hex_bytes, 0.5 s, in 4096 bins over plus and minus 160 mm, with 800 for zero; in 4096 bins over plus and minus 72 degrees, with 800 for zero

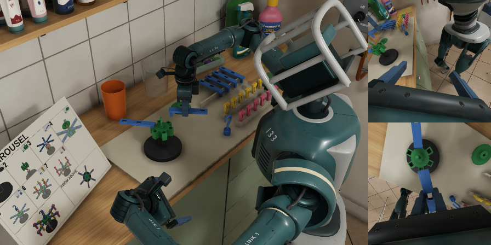R 1 903 1177, 1 100 -1, 8 0 100, 21. L -27 907 781, 53 60 61, 48 38 -79, 110. Base. Camera 1091, 0 63 78, 100 0 0

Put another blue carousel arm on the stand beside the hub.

81D71B9AD7F68008EAFFF800800800800800800000800800800
